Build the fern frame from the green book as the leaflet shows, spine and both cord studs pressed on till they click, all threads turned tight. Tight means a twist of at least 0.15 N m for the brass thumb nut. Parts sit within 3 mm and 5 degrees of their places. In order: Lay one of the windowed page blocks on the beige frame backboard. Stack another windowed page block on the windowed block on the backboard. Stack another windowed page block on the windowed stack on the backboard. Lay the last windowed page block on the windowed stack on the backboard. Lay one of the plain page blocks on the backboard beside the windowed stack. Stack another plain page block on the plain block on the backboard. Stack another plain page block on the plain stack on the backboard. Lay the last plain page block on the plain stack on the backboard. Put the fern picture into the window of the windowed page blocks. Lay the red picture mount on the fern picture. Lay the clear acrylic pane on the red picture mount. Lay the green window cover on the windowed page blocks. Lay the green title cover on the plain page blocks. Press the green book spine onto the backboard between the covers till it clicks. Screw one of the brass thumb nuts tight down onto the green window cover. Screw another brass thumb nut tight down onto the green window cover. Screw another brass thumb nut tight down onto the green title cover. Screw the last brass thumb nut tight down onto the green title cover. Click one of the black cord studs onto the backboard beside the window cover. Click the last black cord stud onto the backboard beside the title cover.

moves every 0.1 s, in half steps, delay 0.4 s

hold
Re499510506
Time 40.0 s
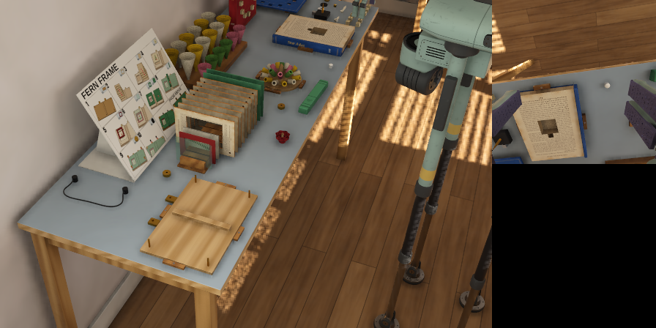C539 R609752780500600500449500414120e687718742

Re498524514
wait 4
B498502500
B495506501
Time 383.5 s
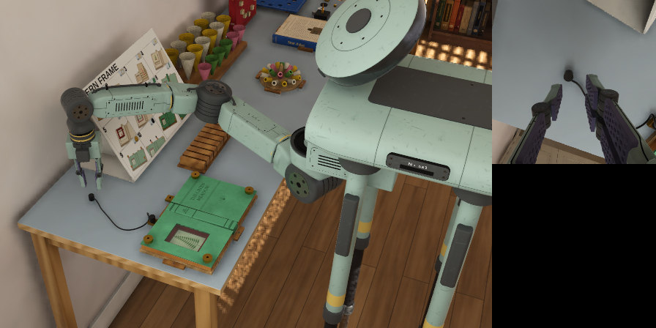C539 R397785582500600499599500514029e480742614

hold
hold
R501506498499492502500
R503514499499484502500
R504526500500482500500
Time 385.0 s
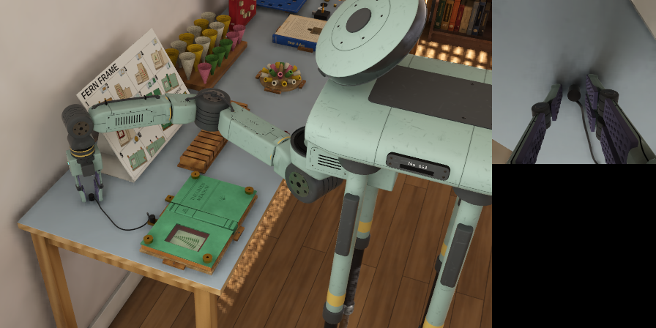C539 R396798583500600499591500541029e480748615

hold
hold
hold
hold
hold
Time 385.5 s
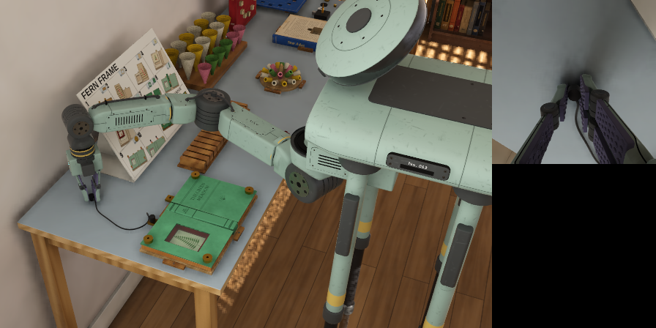C539 R396798583500600499591500541014e480748615

hold
hold
hold
R503488499500514500500
R505474498500528500500
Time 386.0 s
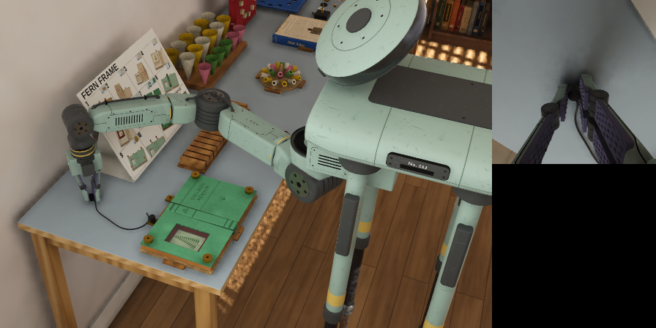C539 R396798583500600499591500541013e480748615

R508456497500544500500
R509446495500554500500e503468499
R510440494500562500500e502460496
R510440494500564500500
R514442494500566500500
R519446493499566497500
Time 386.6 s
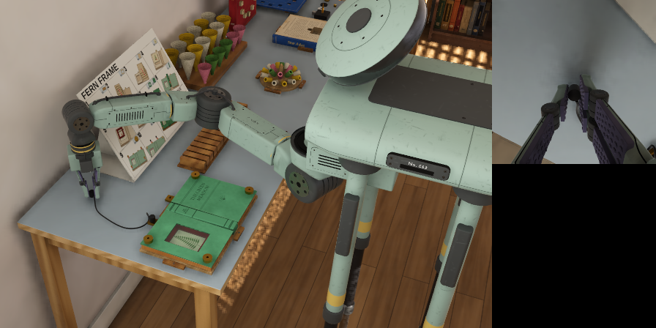C539 R397791582500600499598500518013e481744615

R527456491499566497500e513472506
R534470490500566500500e524460514
R544482488500566500500e536458522
R553494486500566500500e539468525
R558500486498566499500e540480528
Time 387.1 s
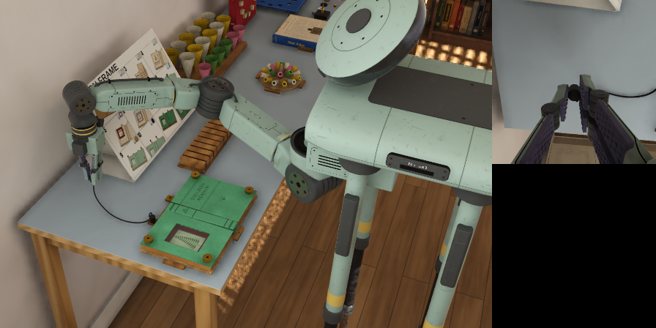C539 R401776580500600500592500461013e483736615

R561504485498566499500e539482525
R562504486499566497500
R562506488499566497500
R559508493498566499500
R555510500498566499500
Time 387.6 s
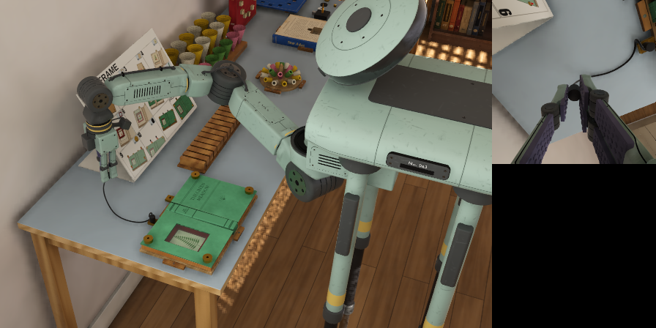C539 R412773577499600500559501419013e491729620

R550514511498564499500
R548520521501566498500
R543526530501566498500
R541528535500566500500
R537528538498560499500
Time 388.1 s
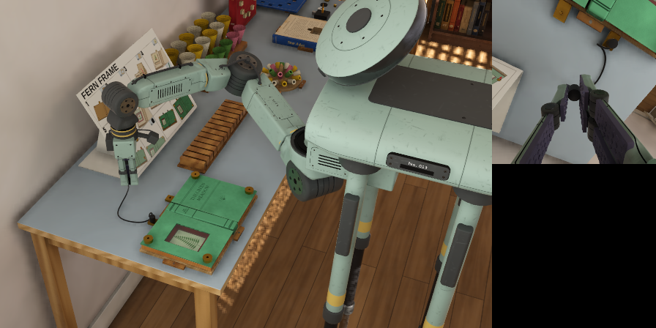C539 R429775575499600500498500400013e504725628

R536526535498556499500
R539526521500544500500e542494514
R541526507500528500500e536492508
R538522494500512500500e528496507
R534520490e519506507
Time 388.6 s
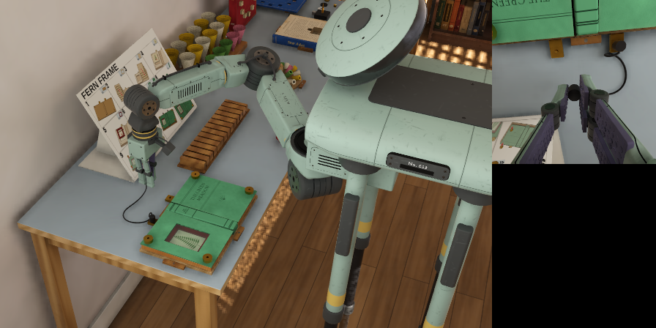C539 R440782583500600500444500417013e516726634

R521512493
hold
hold
hold
R503512499
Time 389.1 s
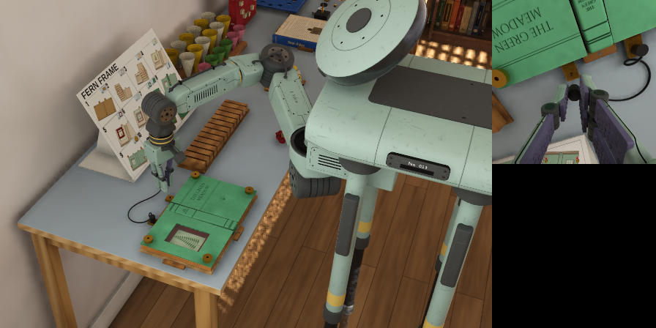C539 R450788584500600500431500428013e524726636

R505524498
R505526498
R503520499
R501516498
R501512498
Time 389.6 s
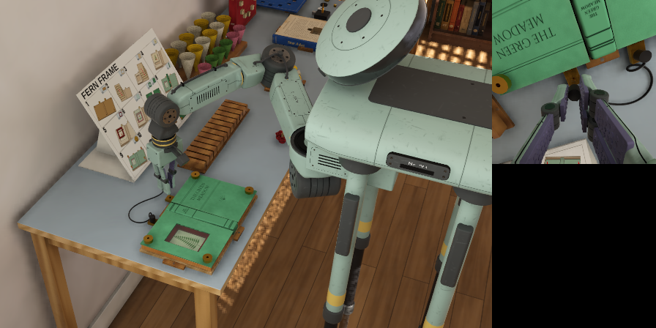C539 R450789583500600500431500428013e524726636

R500508500
hold
hold
hold
R500506500
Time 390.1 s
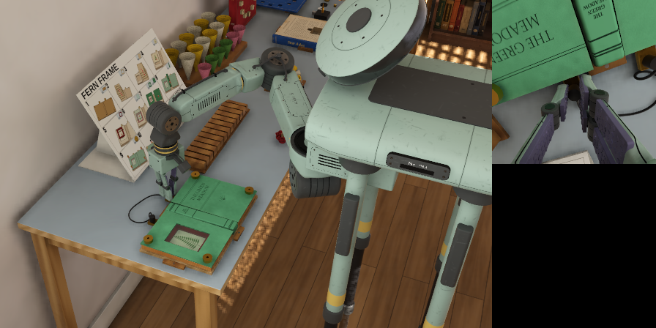C539 R451795583500600500431500428013e523729637

R500512500
R500514500
R499518502
R499522502
R499526502
R500530500
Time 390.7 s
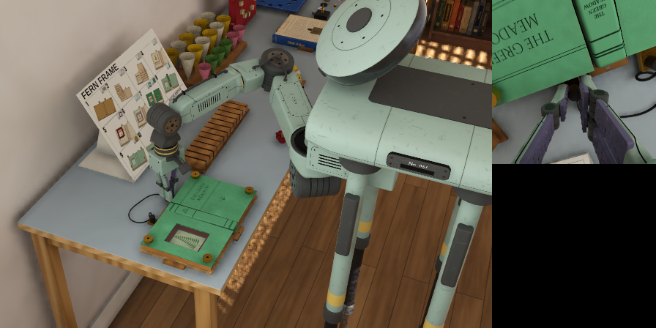C539 R451795583500600500431500428013e523729637

R500534500
hold
hold
hold
R499516502
